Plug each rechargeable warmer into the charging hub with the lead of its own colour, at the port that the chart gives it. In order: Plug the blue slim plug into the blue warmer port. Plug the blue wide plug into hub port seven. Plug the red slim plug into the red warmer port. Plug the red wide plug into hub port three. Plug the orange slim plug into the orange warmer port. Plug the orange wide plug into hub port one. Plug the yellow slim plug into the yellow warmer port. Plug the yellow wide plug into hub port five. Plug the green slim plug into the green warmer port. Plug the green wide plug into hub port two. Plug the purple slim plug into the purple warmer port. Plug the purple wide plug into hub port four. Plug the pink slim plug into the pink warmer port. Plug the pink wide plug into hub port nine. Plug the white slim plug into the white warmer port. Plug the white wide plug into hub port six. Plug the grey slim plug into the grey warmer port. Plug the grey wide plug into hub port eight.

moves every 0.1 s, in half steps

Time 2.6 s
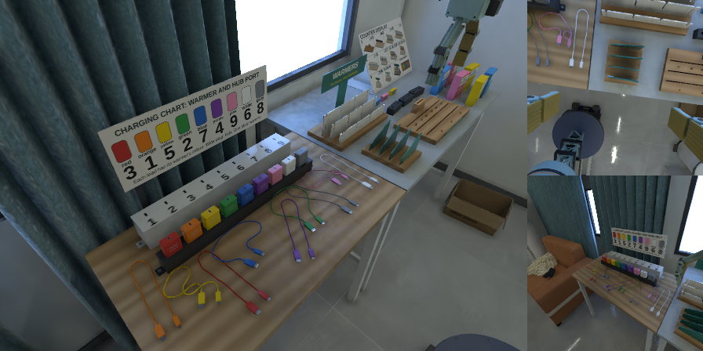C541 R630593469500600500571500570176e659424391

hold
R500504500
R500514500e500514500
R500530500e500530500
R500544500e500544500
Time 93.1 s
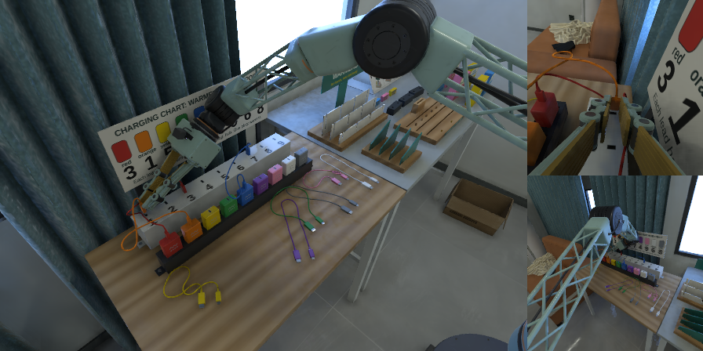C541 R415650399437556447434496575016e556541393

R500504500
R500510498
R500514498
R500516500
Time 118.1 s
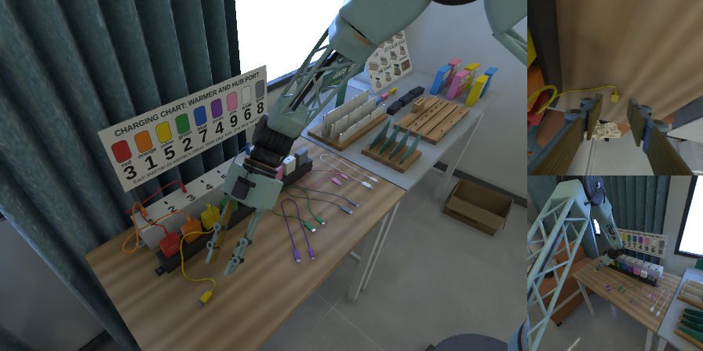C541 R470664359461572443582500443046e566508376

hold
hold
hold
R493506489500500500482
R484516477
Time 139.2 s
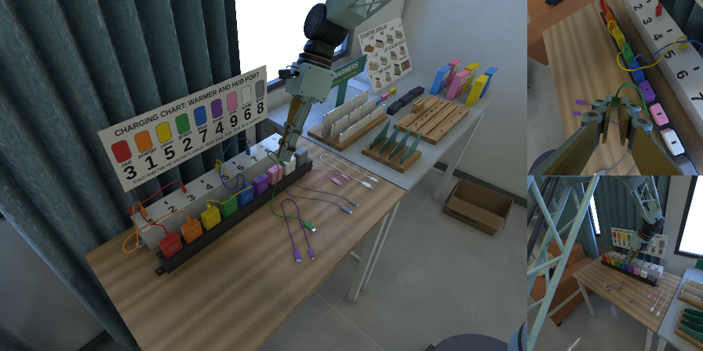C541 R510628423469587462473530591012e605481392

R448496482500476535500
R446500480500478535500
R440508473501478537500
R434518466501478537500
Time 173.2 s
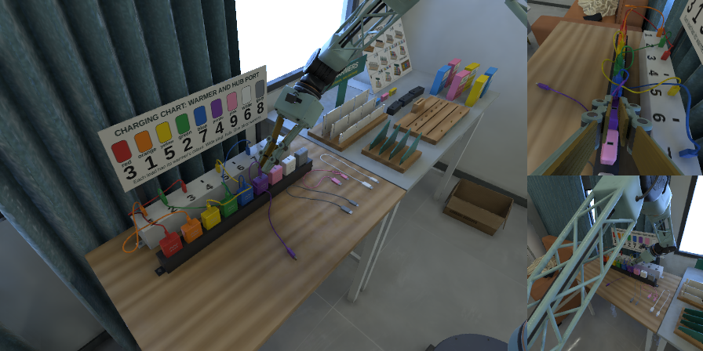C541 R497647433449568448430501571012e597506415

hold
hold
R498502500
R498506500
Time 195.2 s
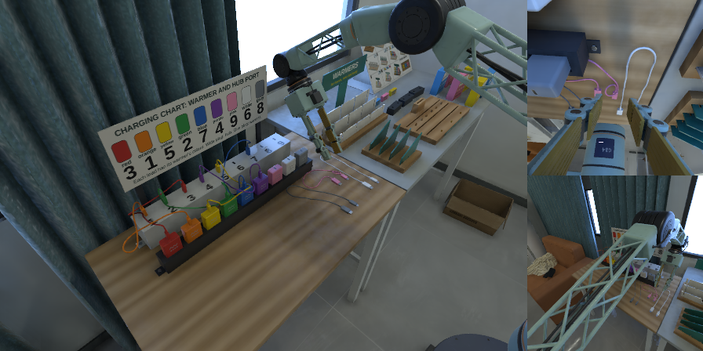C541 R556663470544574449577498564046e587546432

R501514506497502505500
hold
R500502500
R502498500500500500500
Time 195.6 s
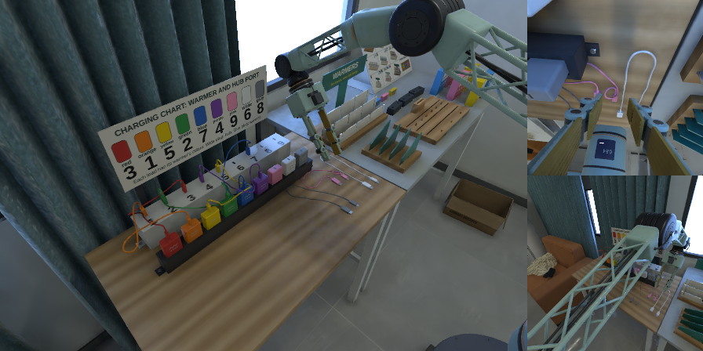C541 R556664471542575449577500564046e588548434

hold
hold
R506508490495500497478
R515520478490500492500
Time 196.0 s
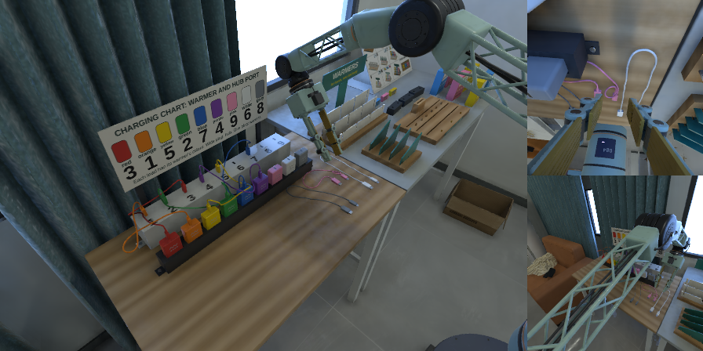C541 R557665470543573447577501564043e588548434

R530536462482502486500
R540544451479502482500
R537548458482502484500
R525542469485500489500
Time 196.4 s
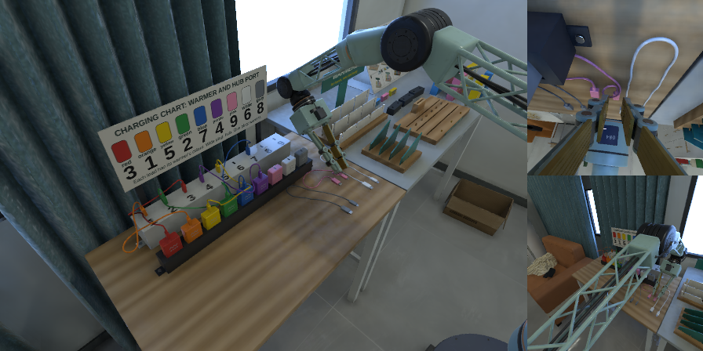C541 R564673461549562439578500563024e586557436

R515528484492500494500
R504516493
R501508498
hold
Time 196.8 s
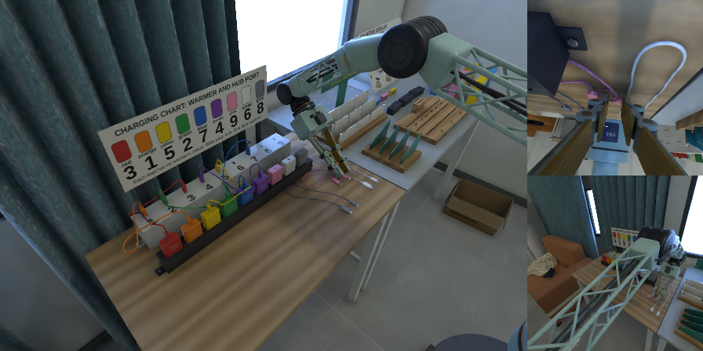C541 R565676460551559437578500563024e585562437

R501508498498500500476
hold
hold
hold
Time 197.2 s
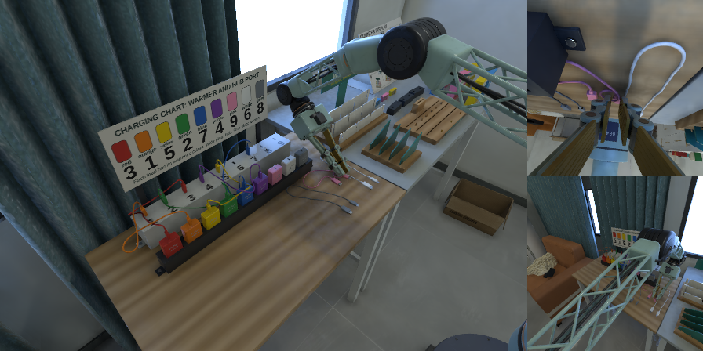C541 R565676460551558437578500563013e585563437

hold
hold
hold
hold
R500498498
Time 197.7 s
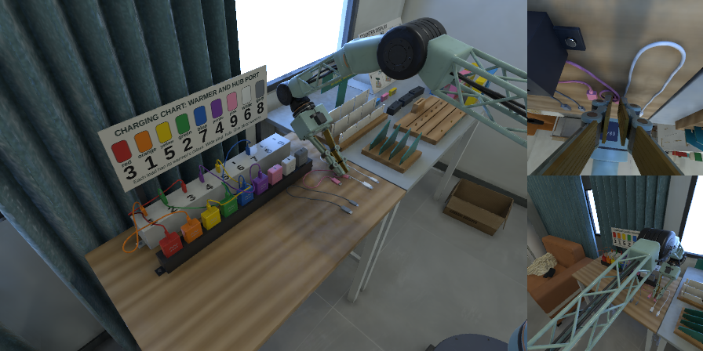C541 R565676460551558437578500563012e585563437

R501490498500502502500
R508486484500508502500
R517486469500516502500
R524492453500522502500
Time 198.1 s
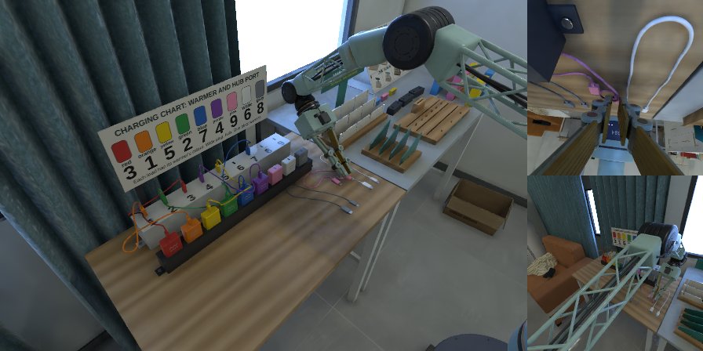C541 R567673456547559434582500558012e587557437

R527498450500524502500
R521506460500520500500
R513512476500514500500
R504512491500508500500
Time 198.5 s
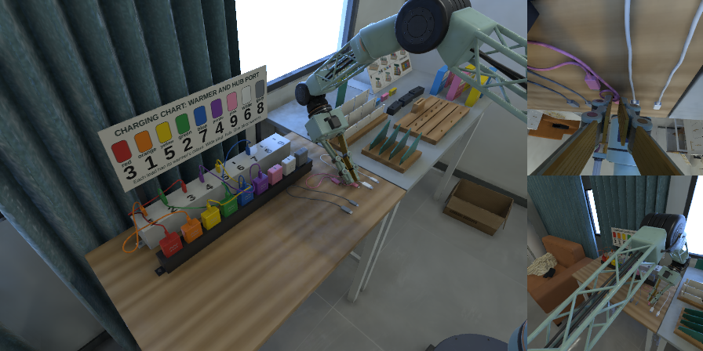C541 R571675448538559429588500547012e593548438

R501508496500504500508
hold
R500504500
R500506500500498500500
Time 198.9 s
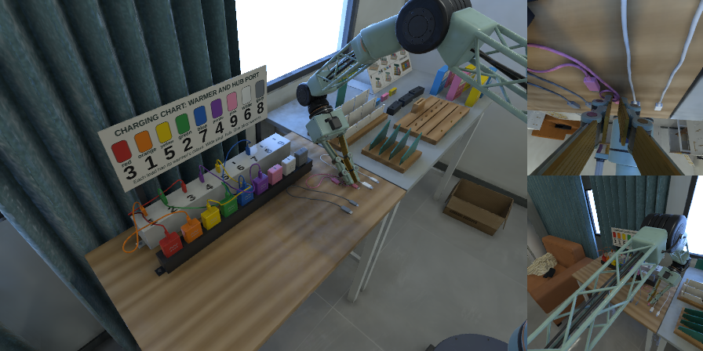C541 R571676448537559428589500546013e593548438

R500510500500494500500
R498512499502490501500
R498514499502486501500
R498514499502484501500
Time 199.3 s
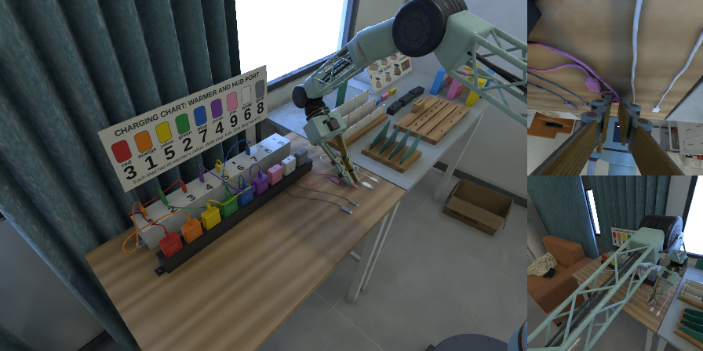C541 R571676448543559431585500553013e591549437

R498514499500484500490
R498514499500488502500
R500512498
R500512498503500503500
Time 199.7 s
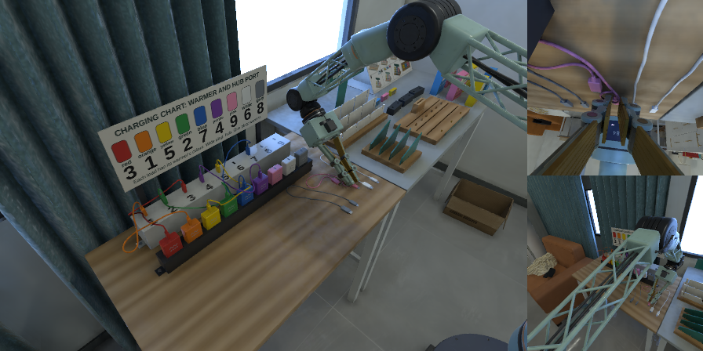C541 R571676448548558434581500559012e588551435

hold
hold
hold
hold
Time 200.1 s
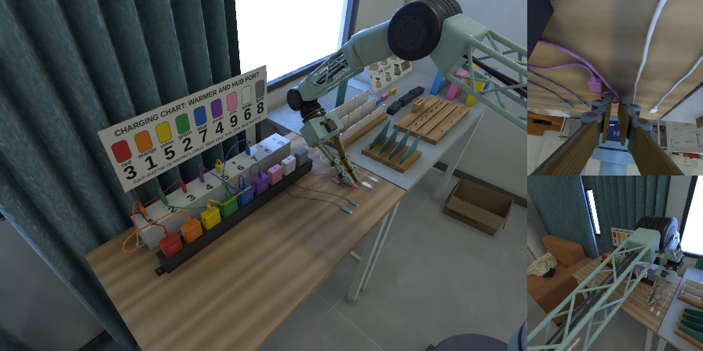C541 R571676448548558434581500559012e588551435

R500502498503498503500
R500492498502496508500
R498472500503492514500
R496452507502488518500
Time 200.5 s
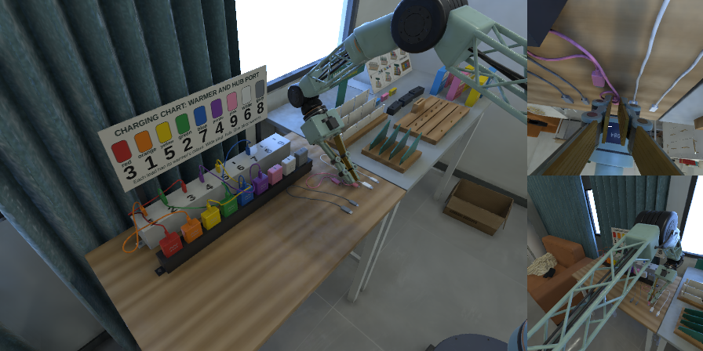C541 R571673448546562436578505562012e589546433

R491440513504482524500
R486438518503478528500
R484438520503476530500
R483440525504476532500
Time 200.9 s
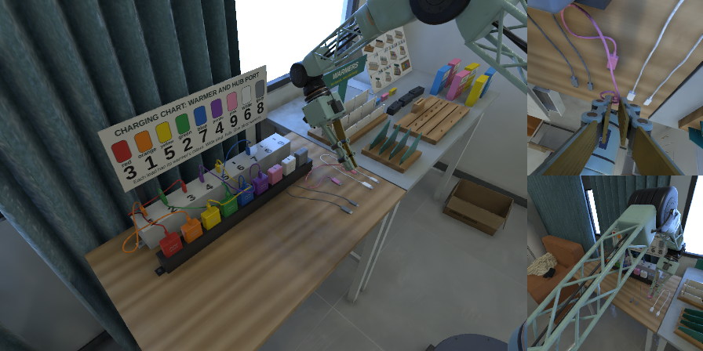C541 R568660452542572445566518573012e592530428

R483442525504476532500
R484442527504476532500
R483442525504476534500
R484442527504476534500
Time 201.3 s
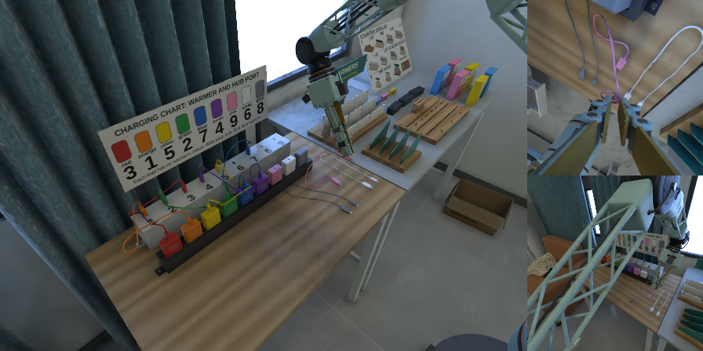C541 R565649457533582453546530584012e598515422

R484442527504476534500
R486444526504476532500
R485444524504476532500
R483446523504476532500
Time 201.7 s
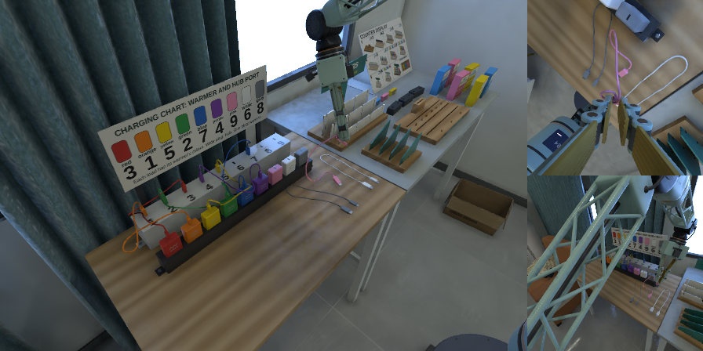C541 R562638462523588459526535590012e605502418

R478452518504476532500
R473462509504476534500
R467472498504476534500
R458480488502476534500
